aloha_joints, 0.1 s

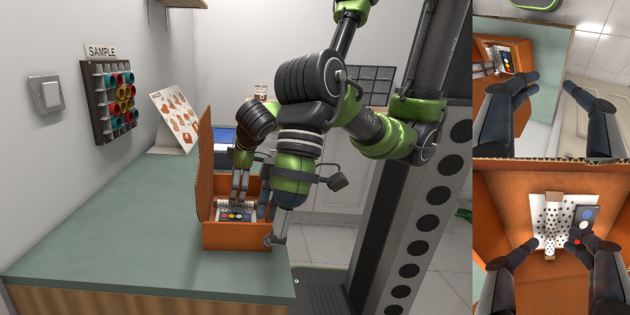R joints -52 21 72 -32 -109 -49, 446 146 879, 16 13 -98, -16 98 11, 42, tips 0 -28 146, 12 35 149, -12 27 147. L joints 35 -8 126 -16 -96 -124, 374 410 980, 18 -25 -95, -1 97 -26, 36, tips 0 27 146, 12 -26 147, -12 -26 147. Torso joints 720. Base. Camera 415 756 1240, 5 -93 -38, -100 -6 3
[0.605, -0.136, 2.192, -0.285, -1.674, -2.168, 0.28, 0.000, 0.027, 0.146, 0.012, -0.026, 0.147, -0.012, -0.026, 0.147, -0.906, 0.371, 1.250, -0.558, -1.896, -0.859, 0.33, 0.000, -0.028, 0.146, 0.012, 0.035, 0.149, -0.012, 0.027, 0.147, 0.720, 0.000, 0.000, 0.000]

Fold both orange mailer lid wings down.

[0.605, -0.135, 2.189, -0.285, -1.672, -2.167, 0.28, 0.000, 0.027, 0.146, 0.012, -0.026, 0.147, -0.012, -0.026, 0.147, -0.915, 0.251, 1.565, -0.620, -1.894, -0.973, 0.30, 0.000, -0.028, 0.146, 0.012, 0.027, 0.147, -0.012, 0.026, 0.147, 0.720, 0.000, 0.000, 0.000]
